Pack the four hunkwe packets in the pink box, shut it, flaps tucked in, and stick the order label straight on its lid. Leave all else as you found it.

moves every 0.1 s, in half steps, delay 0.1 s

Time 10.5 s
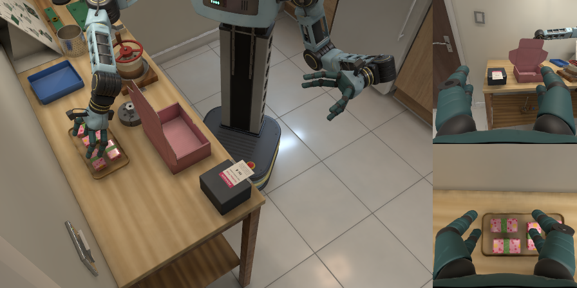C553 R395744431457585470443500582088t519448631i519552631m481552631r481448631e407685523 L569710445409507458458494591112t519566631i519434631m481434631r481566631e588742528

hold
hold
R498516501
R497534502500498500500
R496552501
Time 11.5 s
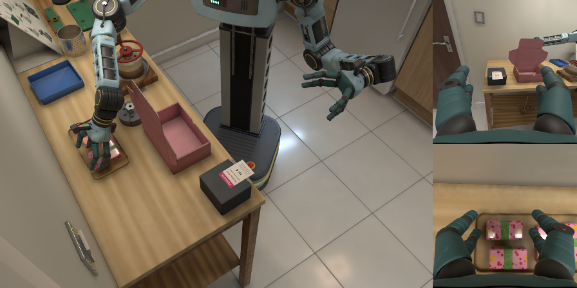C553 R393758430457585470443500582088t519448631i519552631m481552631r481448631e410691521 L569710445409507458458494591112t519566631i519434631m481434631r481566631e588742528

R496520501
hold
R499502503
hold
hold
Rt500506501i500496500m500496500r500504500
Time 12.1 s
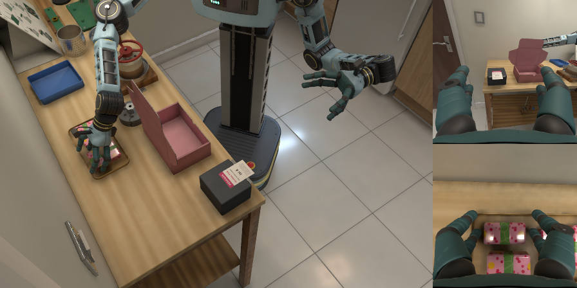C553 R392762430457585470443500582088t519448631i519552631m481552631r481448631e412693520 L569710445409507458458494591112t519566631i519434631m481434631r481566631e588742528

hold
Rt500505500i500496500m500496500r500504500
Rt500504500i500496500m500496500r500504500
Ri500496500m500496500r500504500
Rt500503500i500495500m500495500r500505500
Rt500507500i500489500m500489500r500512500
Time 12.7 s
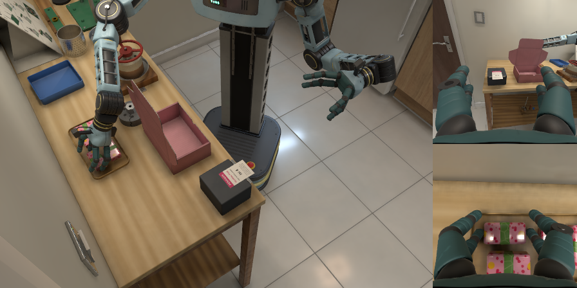C553 R392762430457585470443500582075t519455631i519546631m481546631r481453631e412693520 L569710445409507458458494591112t519566631i519434631m481434631r481566631e588742528

Rt500510499i500483499m500482499r500518499
R501486504t500498500i500502500m500499500r500501500
R499464506t500494500m500499500
R497436517r500501500
R491410533
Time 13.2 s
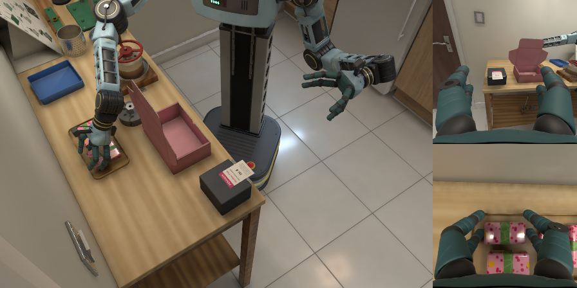C553 R392759430456585470443500582068t519457631i519541631m481546631r481454631e410691521 L569710445409507458458494591112t519566631i519434631m481434631r481566631e588742528

R491394554m500497500r500503500
R493386572e436440567
R502384583r500504500
R517388590m500496500
R533396596
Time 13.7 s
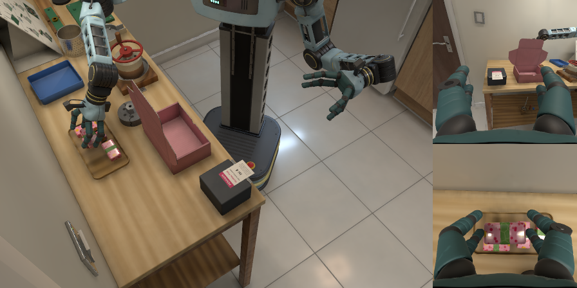C553 R391739440456584469442500582072t519456631i519544631m481546631r481454631e399682532 L569710445409507459458494591112t519566631i519434631m481434631r481566631e588742528

R545402597r500504500
R558410598m500495500
R567416600r500505500
R577426600502502499500
R585436599m500495500
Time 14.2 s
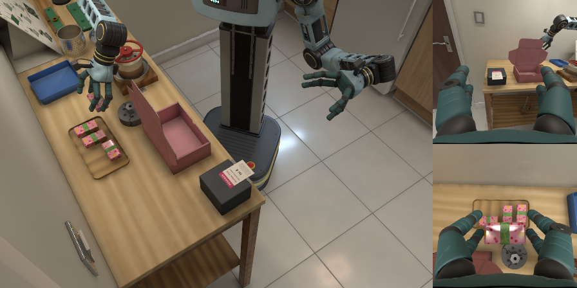C553 R400720460457584469442501582072t519456631i519544631m481545631r481454631e391675546 L569710445409507459458494591112t519566631i519434631m481434631r481566631e588742528

R595452593r500506500
R609472584503504501500m500494500
R619496560e516484458
R626524531e533490423
R623546497502504499500r500506500e549488400
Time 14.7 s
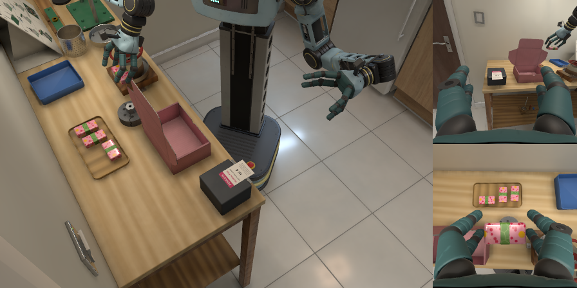C553 R420711478456584469444501583072t519456631i519544631m481545631r481455631e391671548 L569710445409507459458494591112t519566631i519434631m481434631r481566631e588742528

R619562469m500493500e561492390
R607570448r500507500
R597574433
R589574421m500493500
R584574413499500498500
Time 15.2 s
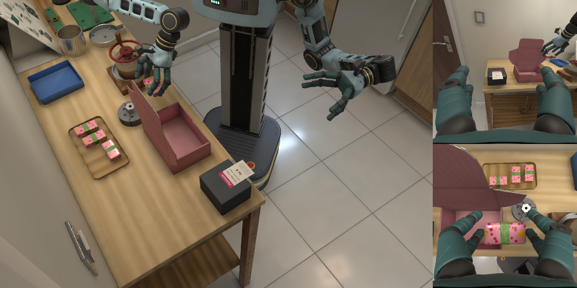C553 R444723471455585471445500584072t519456631i519544631m481545631r481455631e403671527 L569710445409507458458494591112t519566631i519434631m481434631r481566631e588742528

R576570409499500498500m500492500r500508500
R570566410
R559556420
R546544438
R530530458
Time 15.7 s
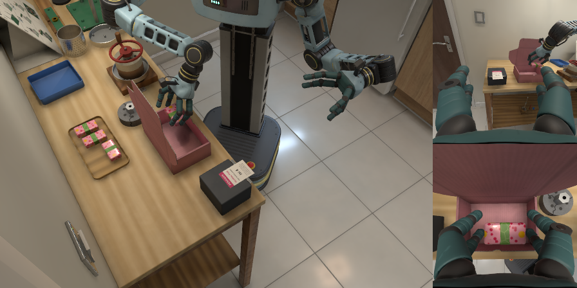C553 R459737453455585472446499584072t519456631i519544631m481545631r481455631e422678511 L569710444409507458458494591112t519566631i519434631m481434631r481566631e588742528

Rm500491500r500509500
R504506492
hold
hold
hold
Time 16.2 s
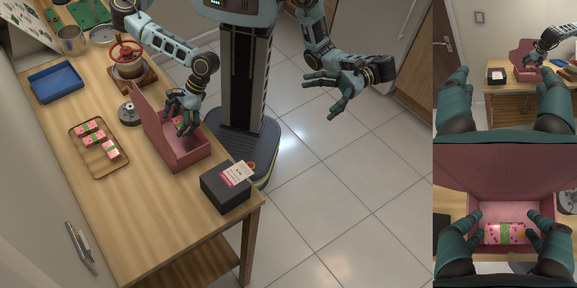C553 R463741448456585471446500584072t519456631i519544631m481545631r481455631e427681508 L569710445409507458458494591112t519566631i519434631m481434631r481566631e588742528

hold
Rm500490500r500510500
R497498502
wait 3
R498520504
R495544503500502500500m500489500r500511500
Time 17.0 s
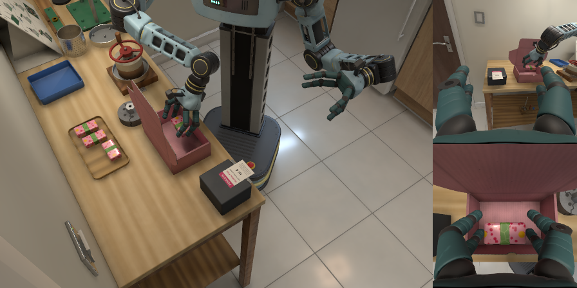C553 R463741447456585471446500584072t519456631i519544631m481545631r481455631e427681508 L569710445409507458458494591112t519566631i519434631m481434631r481566631e588742528

R495570503
R495582503
R498580504
R501568504
R499552503
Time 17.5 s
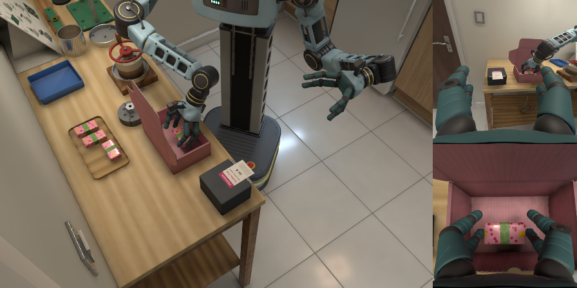C553 R463756447455585472446500584072t519456631i519544631m481545631r481455631e429687508 L569710445409507458458494591112t519566631i519434631m481434631r481566631e588742528

R499538503m500488500r500512500
R499524503
hold
R499502503
hold
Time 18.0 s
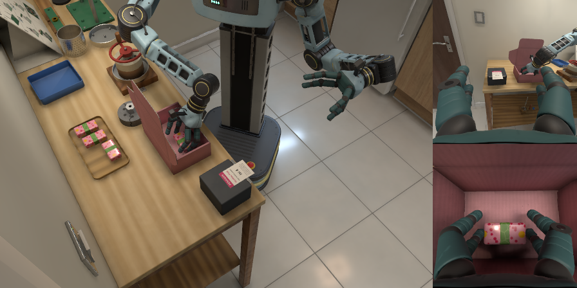C553 R463762447455585472446500584072t519456631i519544631m481545631r481455631e430691508 L569710445409507458458494591112t519566631i519434631m481434631r481566631e588742528

hold
Rt500492500i500508500m500497502r500503502
Rm500498502r500502502
Rm500499501r500501501
Rm500500501r500500501
R497488502m500501500r500499500
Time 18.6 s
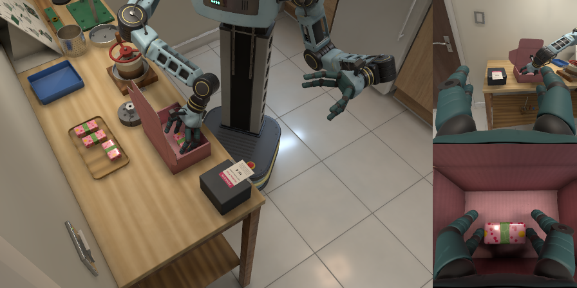C553 R463762448455585472446500584086t519449631i519551631m481546632r481454632e430691508 L569710445409507458458494591112t519566631i519434631m481434631r481566631e588742528

R498464501m500502500r500498500
R496432508m500504499r500497499
R493402519m500505499r500495499
R486384536498492501500m500504499r500496499
R478378553498480501500
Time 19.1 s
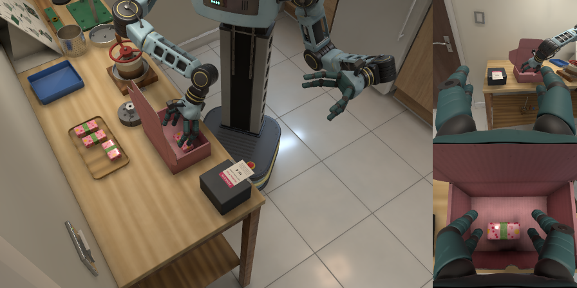C553 R462751449456585471446501584087t519448631i519552631m481550632r481450632e428686509 L569710445409507458458494591112t519566631i519434631m481434631r481566631e588742528

R467384563497468502500
R461392564497460502500
R456404560495456503500
R454416554495454503500
R453428548495452503500
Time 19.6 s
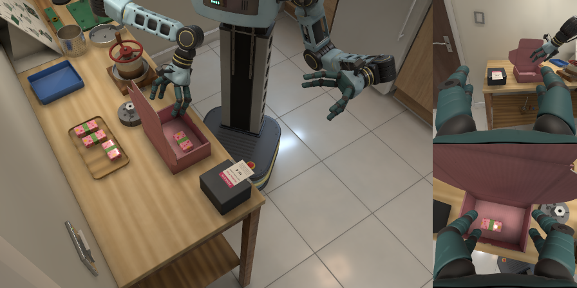C553 R455729460464583458427503568087t519448631i519552631m481552631r481448631e411674518 L569710445409507459458494591112t519566631i519434631m481434631r481566631e588742528

R450438543495452503500
R445448539494452502500
R442454536496452501500
R437462532494452502500
R433470530494452502500
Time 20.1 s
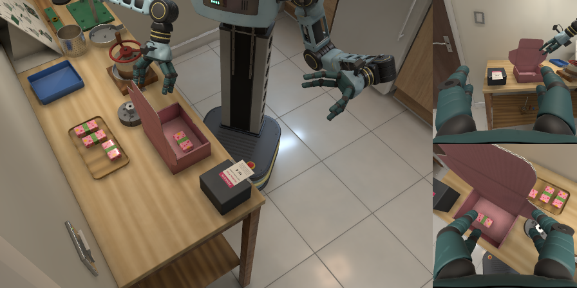C553 R445717468480581445408504539087t519448631i519552631m481552631r481448631e395669539 L569710445409507459458494591112t519566631i519434631m481434631r481566631e589742528

R430480528494454502500
R426486525494454502500
R422494523494452502500
R418500521494452502500
R416508518492452503500
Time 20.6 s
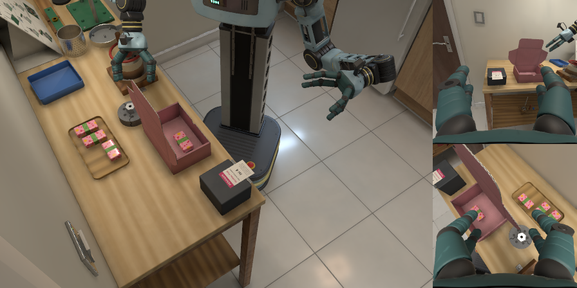C553 R430713472500579438400504506087t519448631i519552631m481552631r481448631e387673566 L569710445409507459458494591112t519566631i519434631m481434631r481566631e589742528

R413512514492452503500
R411520511492452503500
R410526505492452503500
R406540496492456503500
R402554486492460503500
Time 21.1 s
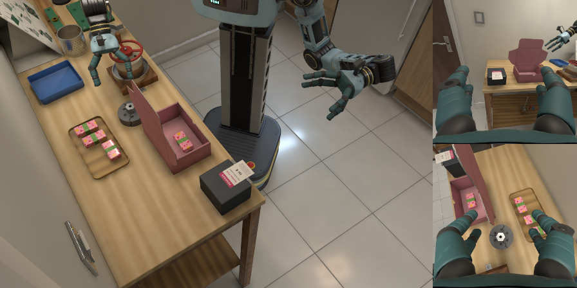C553 R413717474521576438404502471087t519448631i519552631m481552631r481448631e387677583 L569710445409507459458494591112t519566631i519434631m481434631r481566631e589742527

R402572472495470503500
R409586457
R421594447e491508425
R434598441
R448588443
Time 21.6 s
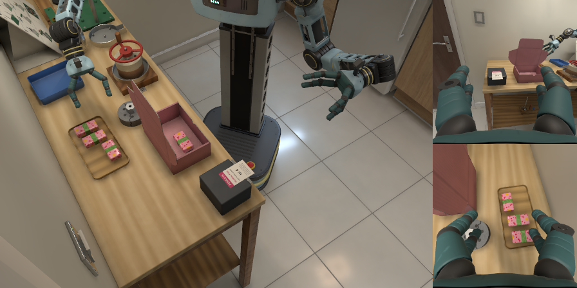C553 R394733466531574440410501456087t519448631i519552631m481552631r481448631e387679576 L569710445409507458458494591112t519566631i519434631m481434631r481566631e588742528

R462572453499500503500
R476548468
R489526483
hold
hold
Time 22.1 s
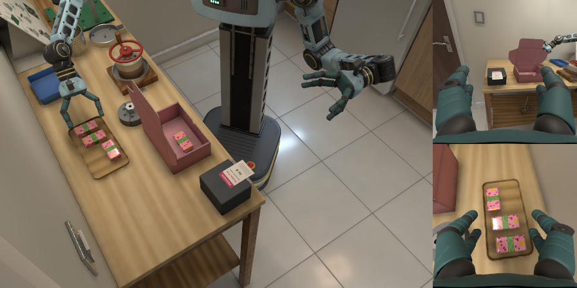C553 R387745458530574440410501456087t519448631i519552631m481552631r481448631e387682563 L569710445409507458458494591112t519566631i519434631m481434631r481566631e588742528

hold
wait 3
R503498501
R504498499
hold
hold
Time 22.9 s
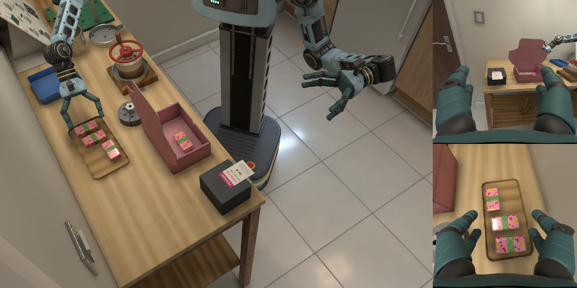C553 R387746458530574440410500456087t519448631i519552631m481552631r481448631e387682562 L569710445409507458458494591112t519566631i519434631m481434631r481566631e588742528

hold
hold
R505514497
R507530488
R508550480
R509560474
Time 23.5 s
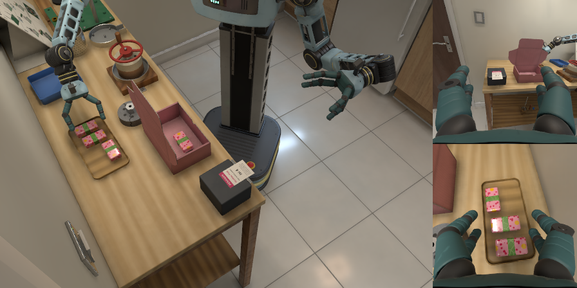C553 R388750456530574440410500456087t519448631i519552631m481552631r481448631e388684560 L569710445409507458458494591112t519566631i519434631m481434631r481566631e588742528

R511558476
R511550481
R509538484
R508530487
hold
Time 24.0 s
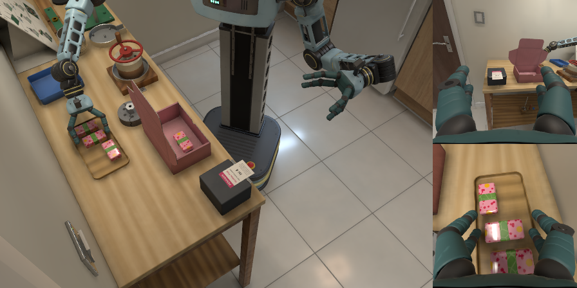C553 R390759452530574440410501456087t519448631i519552631m481552631r481448631e389688554 L569710445409507458458494591112t519566631i519434631m481434631r481566631e588742528

R502508496
hold
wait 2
Rt500504500i500496500m500496500r500504500
hold
Rt500504500i500496500m500496500r500504500
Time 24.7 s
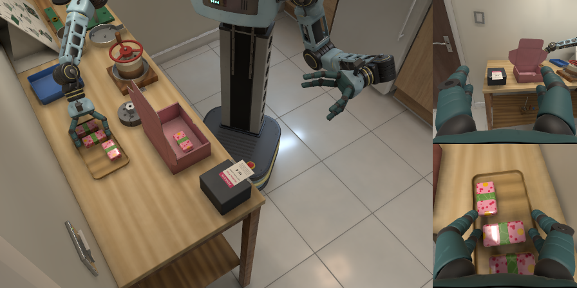C553 R390761451530574440410500456084t519450631i519550631m481550631r481450631e390690552 L569710445409507458458494591112t519566631i519434631m481434631r481566631e588742528

Rt500505500i500496500m500496500r500504500
Ri500496500m500496500r500504500
Ri500495500m500495500r500505500
Rt500506500i500490500m500489500r500511500
Rt500510500i500484500m500483500r500517500
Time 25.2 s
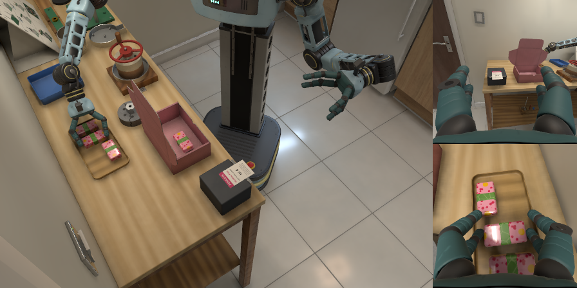C553 R390761451530574440410500456072t519456631i519544631m481546631r481454631e390690552 L569710445409507458458494591112t519566631i519434631m481434631r481566631e588742528

R502486503t500499500i500502500m500498500r500502500
R503464508
R507432514
R515404526r500503500e484450544
R527384540m500497500
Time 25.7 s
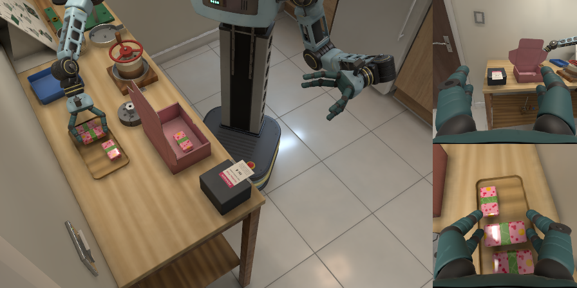C553 R390755452530574440410500456070t519457631i519543632m481546631r481454631e389687555 L569710445409507458458494591112t519566631i519434631m481434631r481566631e588742528

R538374549r500504500
R548372554500502500500m500496500
R555374557500508500500r500505500
R562376557500518500500m500495500
R571382556501530497500
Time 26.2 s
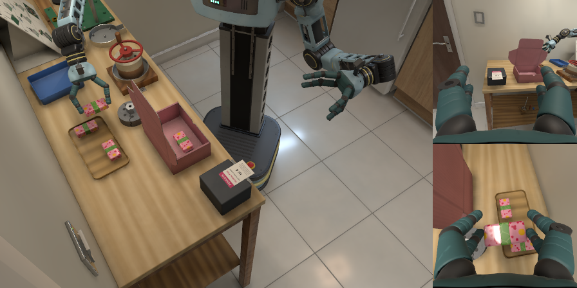C553 R399730462527574439409499459072t519456631i519544631m481546631r481454631e386677570 L569710445409507459458494591112t519566631i519434631m481434631r481566631e588742528

R577394550501540497500r500505500
R580410541502546499500m500495500
R581428528500548500500m500494500r500506500
R580444516500550500500
R578458508500550500500
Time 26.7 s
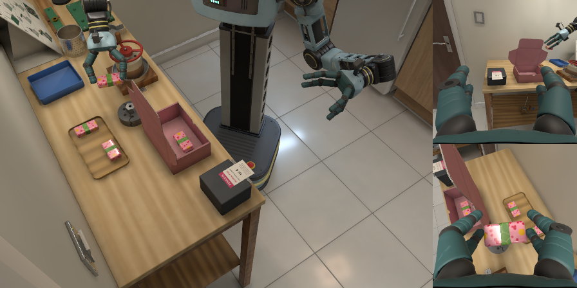C553 R415709471506575434400500491072t519456631i519544631m481546631r481454631e387674579 L569710445409507458458494591112t519566631i519434631m481434631r481566631e588742528

R576470502499550498500m500493500r500507500
R573480497497550499500e501466418
R572490493497550499500e507458402
R568500491497550499500
R566510487500550500500m500492500r500508500
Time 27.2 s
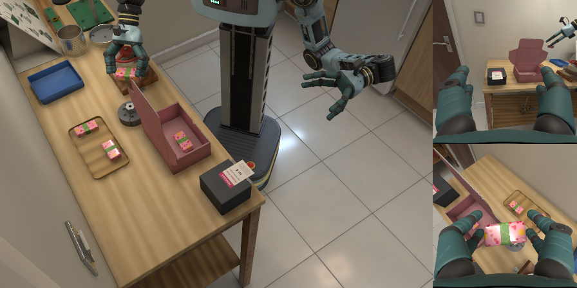C553 R428706470485574435403500523072t519456631i519544631m481545631r481455631e387669567 L569710445409507458458494591112t519566631i519434631m481434631r481566631e588742528

R562518485500550500500
R558528483500550500500
R554534481498550501500
R550542478499550498500r500509500
R548550475499550498500m500491500
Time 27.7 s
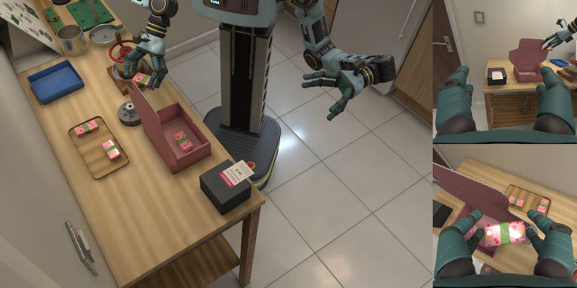C553 R440711467463574445417500555072t519456631i519544631m481545631r481455631e395663541 L569710445409507458458494591112t519566631i519434631m481434631r481566631e588742528

R542558470500550500500
R538568463498550501500
R532578455498550501500
R526586449498546501500m500490500r500510500
R521592441499540498500
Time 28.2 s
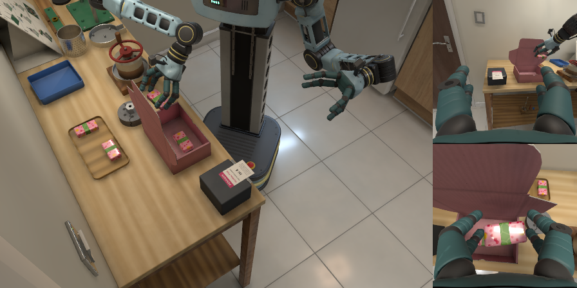C553 R448725459445574462442500582072t519456631i519544631m481545631r481455631e411668519 L569710445409507458458494591112t519566631i519434631m481434631r481566631e588742528

R513588443499530498500
R509574453
R503552469r500511500
Rm500489500
hold
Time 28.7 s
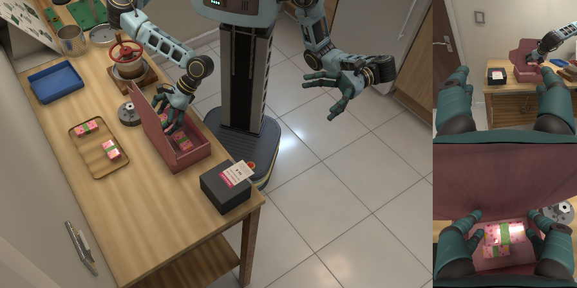C553 R451740449439574472457499590072t519456631i519544631m481545631r481455631e424678509 L569710444409507458458494591112t519566631i519434631m481434631r481566631e588742528

hold
R498500501
Rr500512500
Rm500488500
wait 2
R496498505
Rr500513500
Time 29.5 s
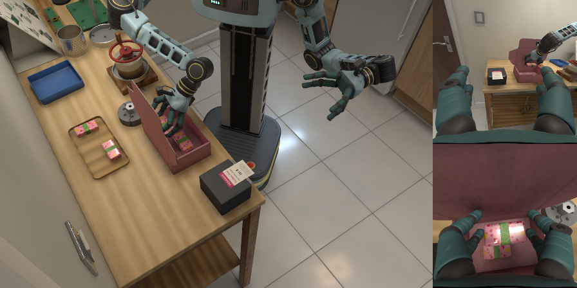C553 R450741448440574471456500590072t519456631i519544631m481545631r481455631e425679509 L569710445409507458458494591112t519566631i519434631m481434631r481566631e588742528

Rm500487500
hold
hold
R498522501
R498546501500498500500
R497572502m500486500
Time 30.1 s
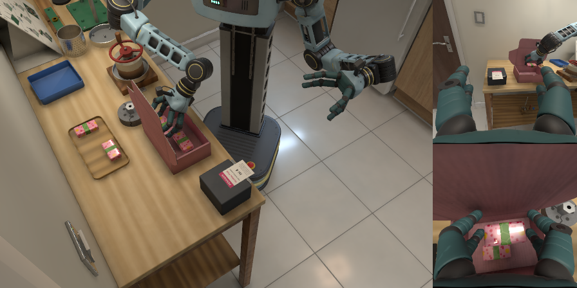C553 R450743449440574471456500590072t519456631i519544631m481545631r481455631e425679509 L569710445409507458458494591112t519566631i519434631m481434631r481566631e588742528

R497582502r500514500
R498580504
R499568503
R501552504
R499538503m500486500
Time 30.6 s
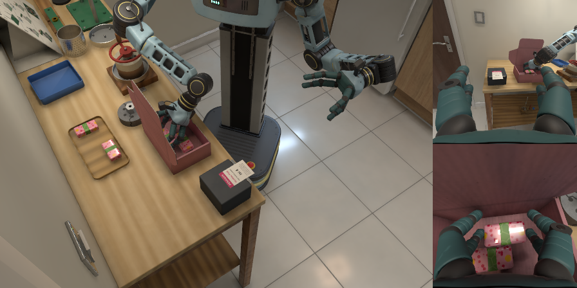C553 R450758448440574471456500590072t519456631i519544631m481545631r481455631e427687509 L569710445409507458458494591112t519566631i519434631m481434631r481566631e588742528

R499522503
R499510503r500515500
Rm500485500
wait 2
Rt500491500i500509500m500495502r500505501
Rm500497502r500504502
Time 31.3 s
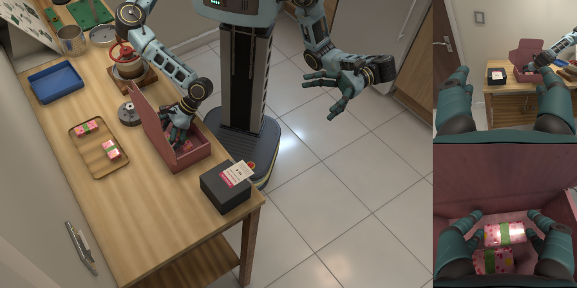C553 R450762448440574470456500590072t519456631i519544631m481545631r481455631e428690509 L569710445409507458458494591112t519566631i519434631m481434631r481566631e588742528

Rm500498502r500502502
Rm500499501r500501501
Rm500500501r500500501
Rm500501500r500499500
R498490501m500502499r500498499
R499470503m500504499r500497499
R499450503m500505499r500495499
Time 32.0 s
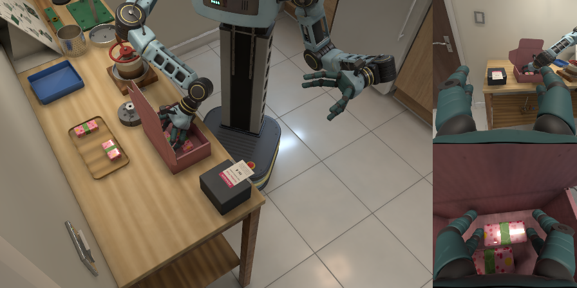C553 R450762448440575470456500590089t519447631i519553632m481547633r481453633e428690509 L569710445409507458458494591112t519566631i519434631m481434631r481566631e588742528

R499434503m500505499r500495499
R498440504m500503499
R497460502
hold
hold
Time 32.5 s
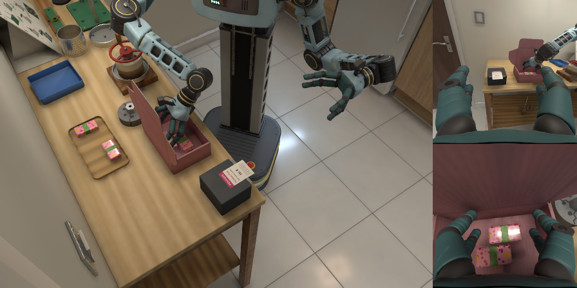C553 R450752449440574470455500590089t519447631i519553631m481553631r481448631e426684509 L569710445409507458458494591112t519566631i519434631m481434631r481566631e588742528

hold
hold
R502480513500494500500t500511500i500489500m500489500r500512500
R503456527500488500500
R504426545500480500500t500511500i500490500m500489500r500511500
